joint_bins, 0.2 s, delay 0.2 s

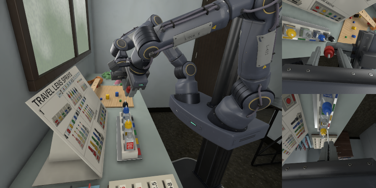R joints 6 35 23 90 10 53 96, 503 -19 190, 0 67 -75, -100 0 0, 2. L joints -25 33 -14 86 27 61 0, 502 3 216, 0 -59 -81, 0 -81 59, 43. Torso joints 529. Base. Camera 678 508 410, -38 -85 -37, -92 39 6

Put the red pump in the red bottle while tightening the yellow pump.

128 128 128 128 128 128 128 0 128 128 128 128 128 128 128 37 128 128 128 128
